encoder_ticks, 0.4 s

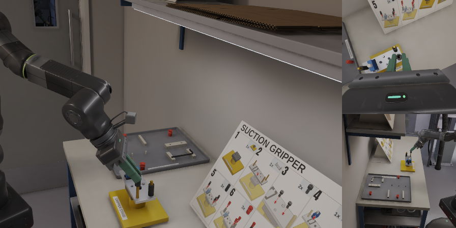R joints 66 22 80 19 46 148, 286 -527 155, 43 -40 -81, -68 -74 0, 15. Torso joints 333. Base. Camera -212 -1095 644, 68 63 -38, 69 -72 6
2795,2298,2960,2262,2569,3727,15,333,0,0,2048

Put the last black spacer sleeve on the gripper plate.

2795,2308,2976,2270,2544,3715,0,333,0,0,2048
